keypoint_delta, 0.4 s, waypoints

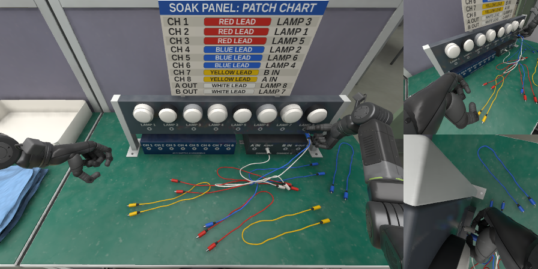R 411 542 507, -75 50 44, 55 83 0, 8, tips 17 30 107, 18 63 108, 7 45 63, -10 43 56, -22 42 51. L -274 457 282, 46 86 -21, -32 -6 -95, 13, tips 17 -27 106, 18 -66 108, 6 -43 75, -10 -40 66, -22 -39 60. Base. Head 0 47. Camera 1485, 0 73 68, 100 0 0

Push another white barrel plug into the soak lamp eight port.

R500499505506506502497492502t503520490i504481491m500500500r500500500l501499501 L500501502499499495502499504t500500500i500500500m500500500r500500500l501500500 B500500500
